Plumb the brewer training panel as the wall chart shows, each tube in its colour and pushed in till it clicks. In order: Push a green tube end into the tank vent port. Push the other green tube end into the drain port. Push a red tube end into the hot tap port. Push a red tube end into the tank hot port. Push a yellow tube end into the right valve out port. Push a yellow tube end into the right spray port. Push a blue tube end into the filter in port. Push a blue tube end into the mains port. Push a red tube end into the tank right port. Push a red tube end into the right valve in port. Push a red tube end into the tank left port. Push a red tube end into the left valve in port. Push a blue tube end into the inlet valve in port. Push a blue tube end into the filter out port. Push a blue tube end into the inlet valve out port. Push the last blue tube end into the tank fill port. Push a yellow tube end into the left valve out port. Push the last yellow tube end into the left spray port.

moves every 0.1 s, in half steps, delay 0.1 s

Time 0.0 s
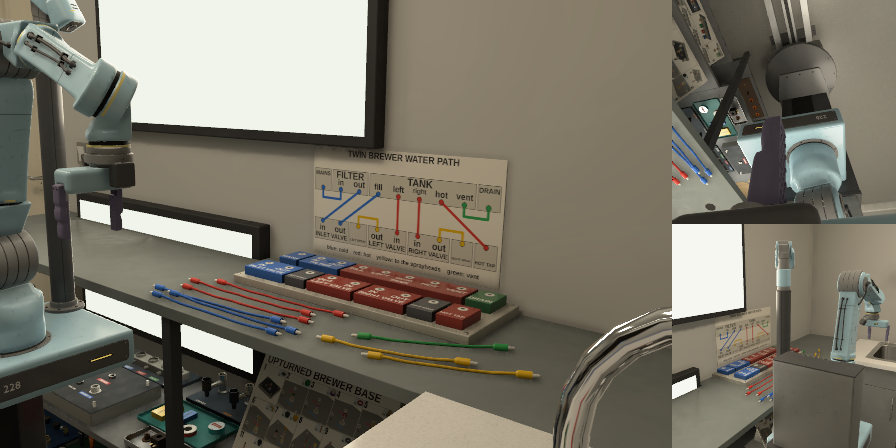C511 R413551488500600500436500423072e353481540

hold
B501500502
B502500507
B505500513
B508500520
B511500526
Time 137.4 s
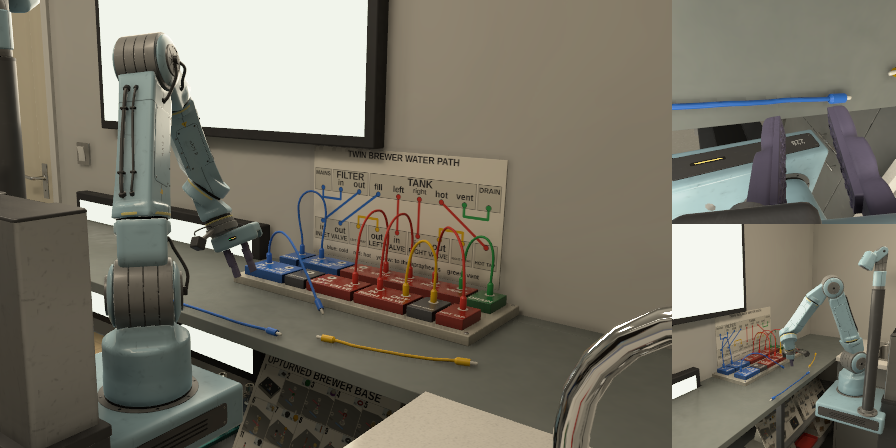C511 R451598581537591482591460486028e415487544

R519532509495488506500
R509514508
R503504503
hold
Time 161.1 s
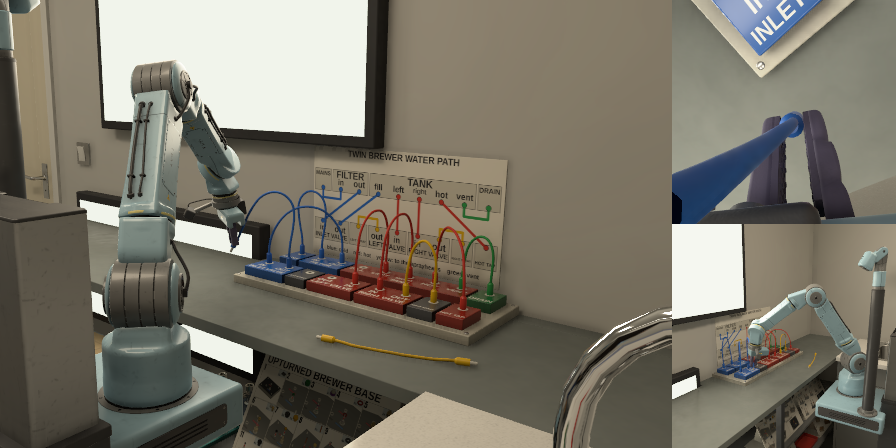C511 R444589637522596516542506409012e414497562

R634492507504492453500
R630498512511494459500
R626502513519494469500
R627508515514496483500
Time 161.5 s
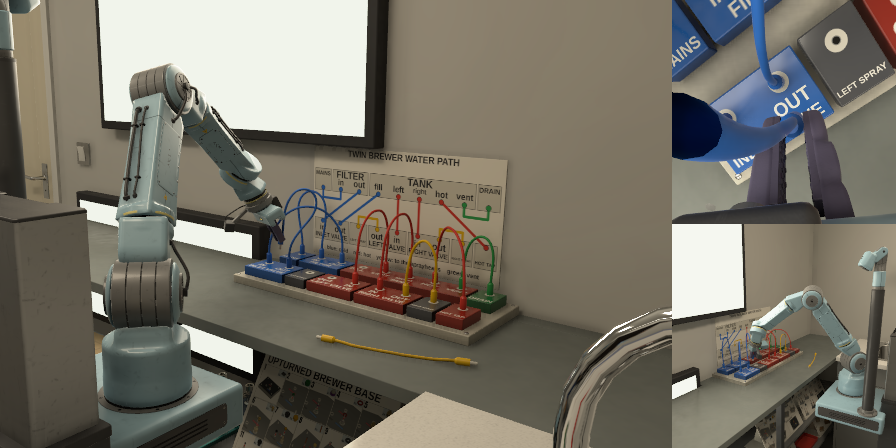C511 R472587638549584524547498412012e414500567

R628512520507498498500
R632518524
R624522525
R608528528
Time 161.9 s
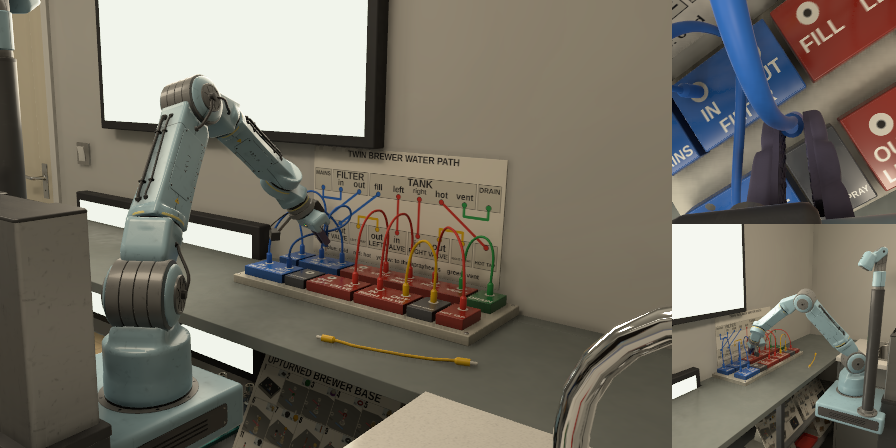C511 R500590643551581528548500412012e434507574

R593532524
R564530518
R533526510
R513516506
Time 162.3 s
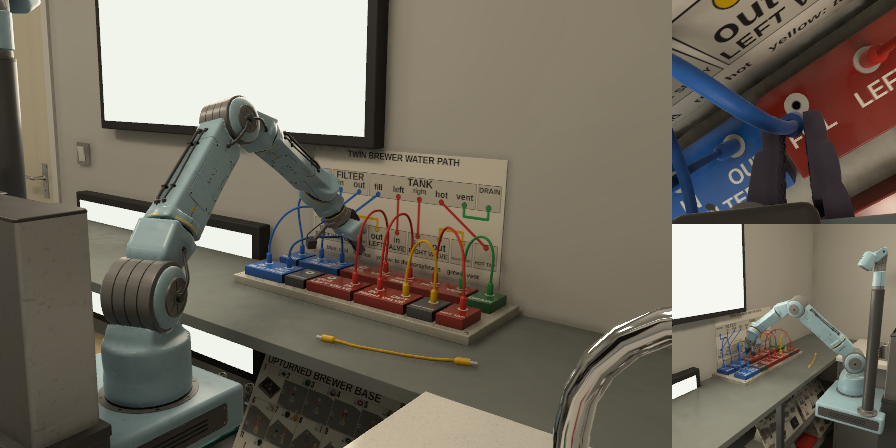C511 R517596647551581528548500412012e446515578

hold
hold
hold
R498504499503500497500
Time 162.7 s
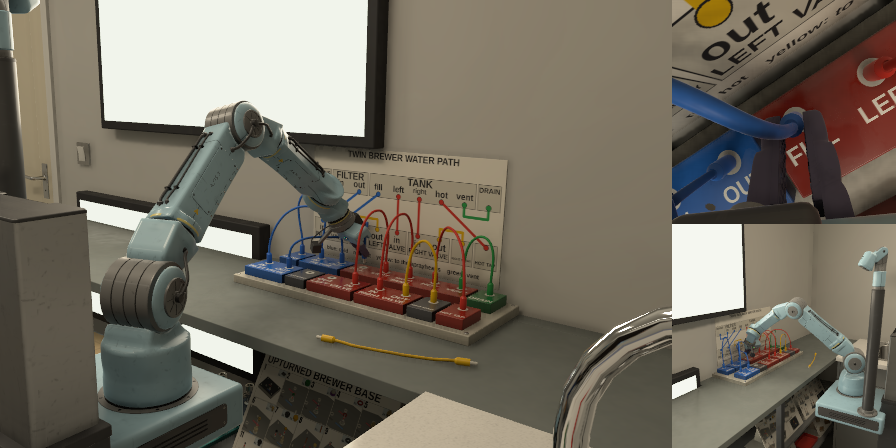C511 R518598648551581528548500412012e447516579

R498510499502500494500
R497512500
R499514502
R500514500
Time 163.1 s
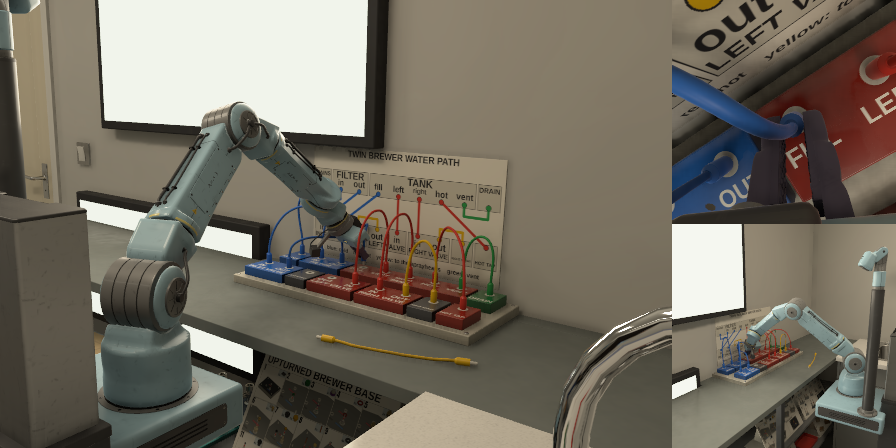C511 R518600647553579529548500412012e445517580

R500516500
R500518500
R501526498
R503536500
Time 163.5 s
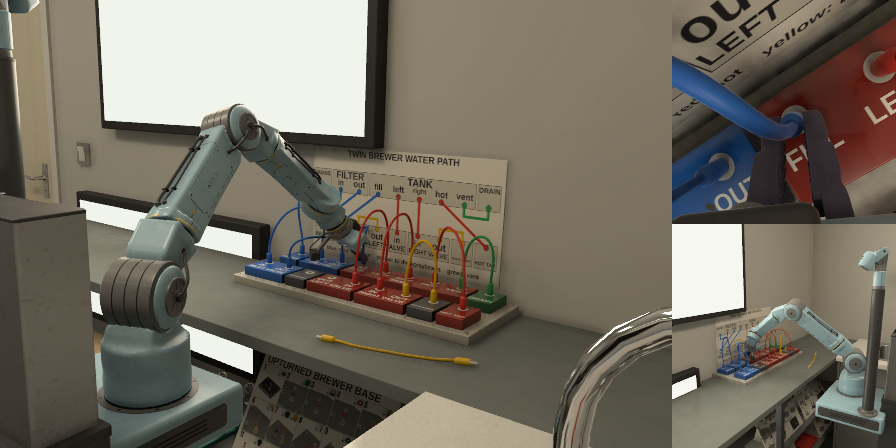C511 R517602647554579530548500413012e444518581

R503544500499502502500
R502552501
R502560501
R501560498
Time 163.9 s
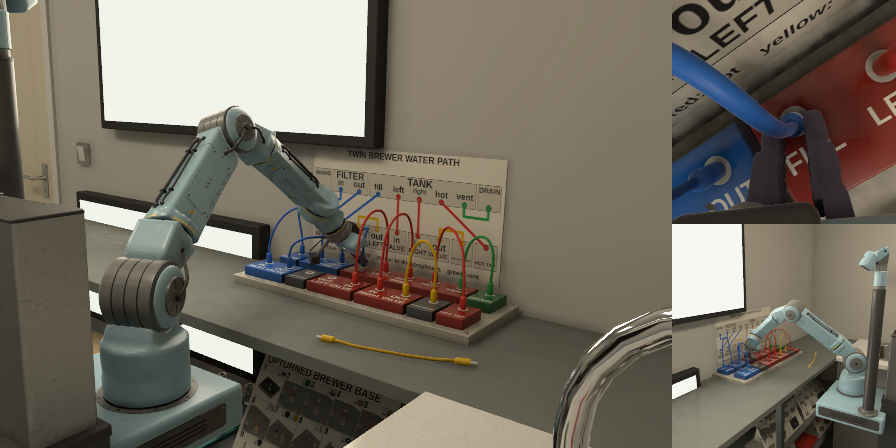C511 R518604648556577531548500412013e442520583

R501548498
R500530497
R500514497
R500502497
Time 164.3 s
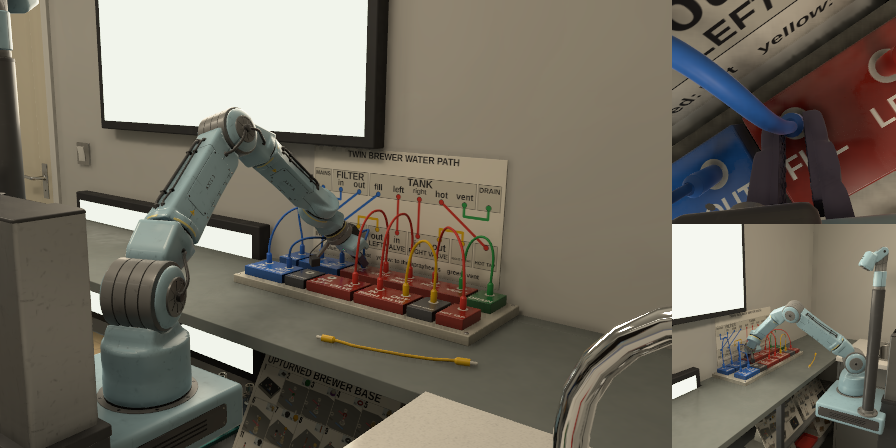C511 R518604648555578530548500412012e443519583

R500496497
R500494497
hold
hold
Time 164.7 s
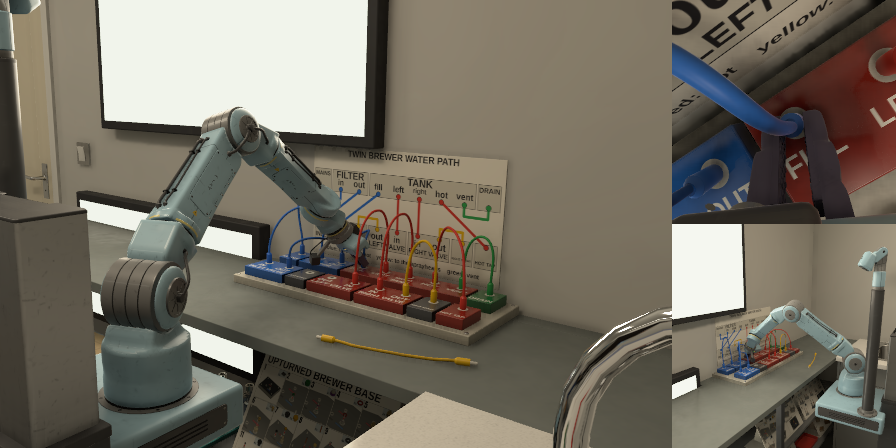C511 R518604648554579530548500412012e444519582

R500500500500500500500
hold
hold
hold
R500500500500500500518
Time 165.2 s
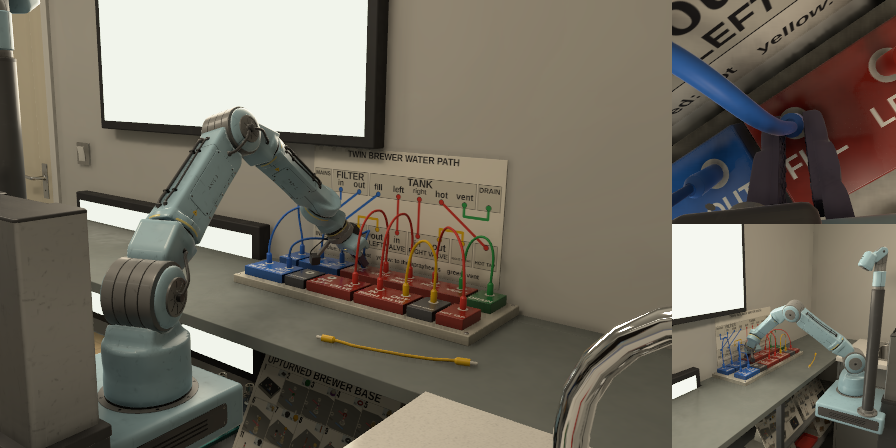C511 R518604648554579530548500412012e444519582

hold
hold
hold
hold
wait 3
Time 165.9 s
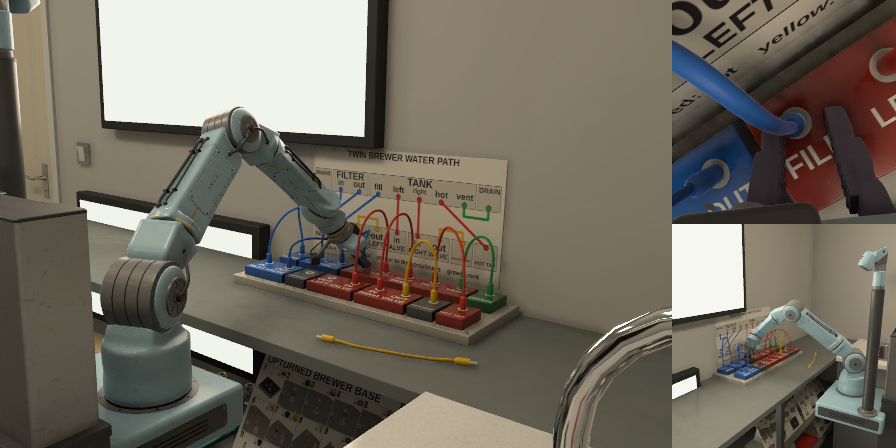C511 R518604648554579530548500412031e444519582

R494496492500500500497
R476486476
R455480451499502504500
R436482418499506510500
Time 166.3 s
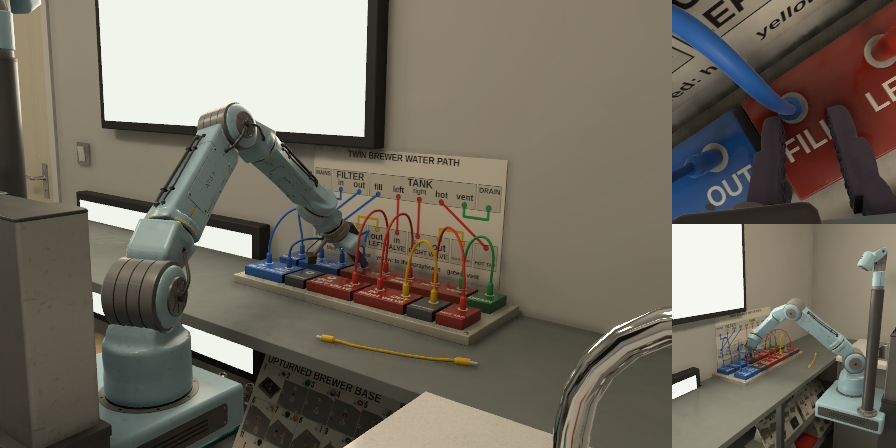C511 R513602643553580529548501412028e440514579

R426490402498508517500
R424496392498512524500
R431500390498516530500
R434502387497518534500
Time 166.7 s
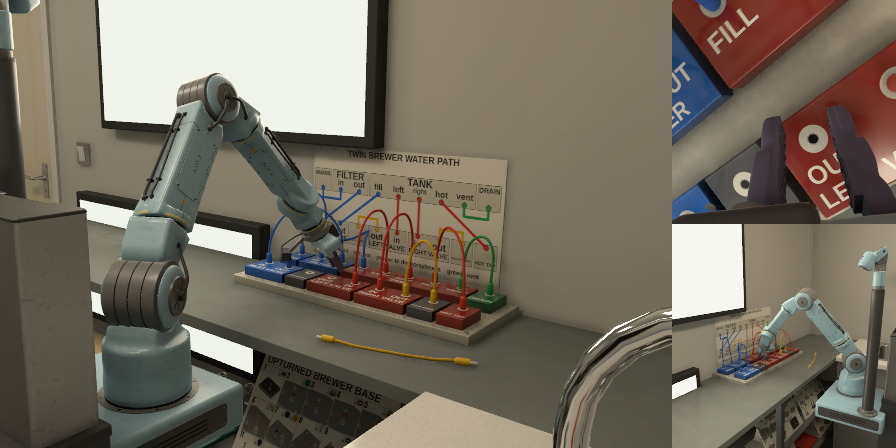C511 R497601620541588525539508408028e436499564

R438500391499520538500
R444500391499522541500
R450500393500524543500
R454500394500524545500e529474417
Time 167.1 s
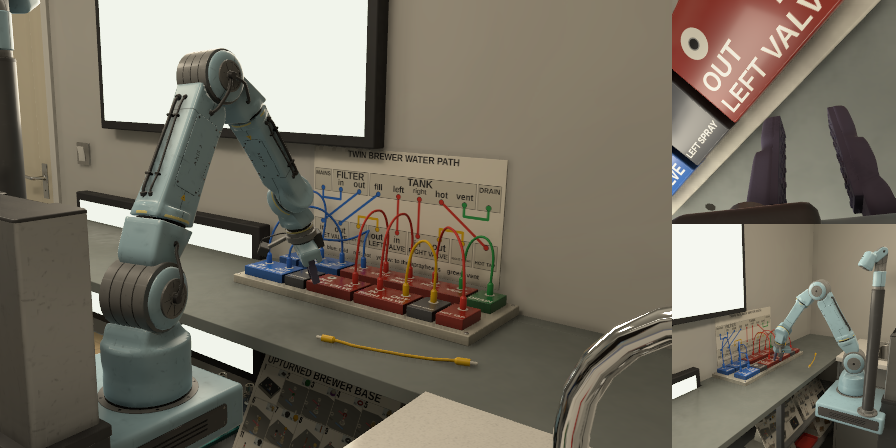C511 R484601597518596520520516403028e442490544

R461498395499522547500e523480425
R470496400499522550500e524486436
R479494402499522550500e527490444
R490494401499522550500
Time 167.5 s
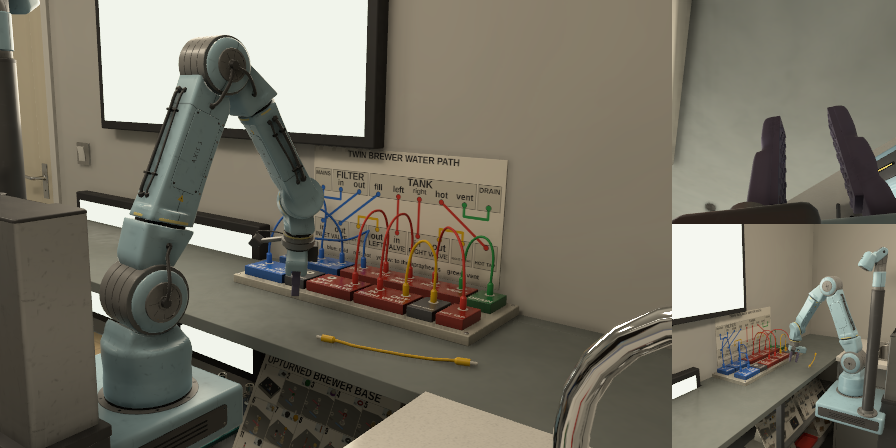C511 R477600574487597519496519402028e447486530

R504494400501520551500
R526494406501518554500
R549494413500518555500
R573500431498516554500
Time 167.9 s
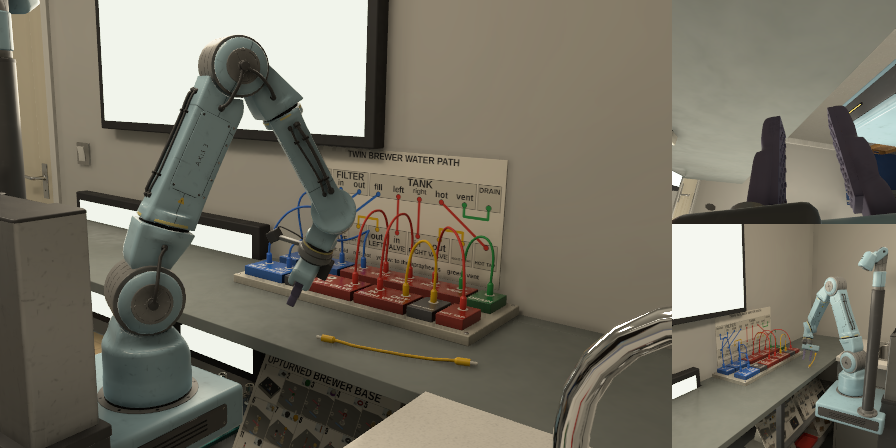C511 R482598554454586524475514404028e460490523

R589508452498512548500
R592522473499510544500
R580536490500508537500
R552542498501504527500
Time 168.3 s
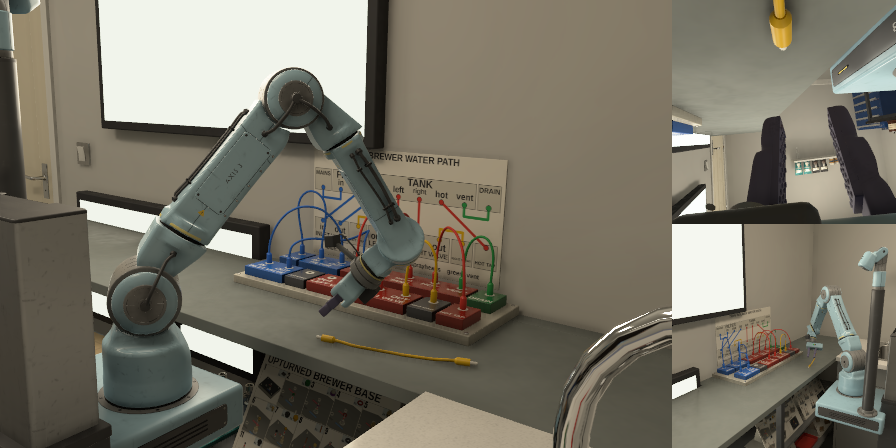C511 R500603547431567528465503406028e485505523

R524536502500502516500
R507520501499502507500
hold
hold
